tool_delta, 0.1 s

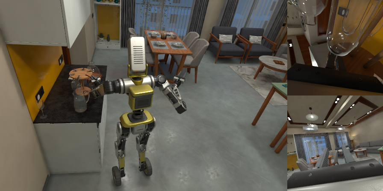R 486 862 1721, 45 -40 80, 87 0 -50, 42. L -503 1014 1805, -69 -33 64, -68 0 -73, 7. Base. Camera 1211, 5 57 82, 100 -9 0

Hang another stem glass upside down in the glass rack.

R500500500 L504509502500500500493 B500500500
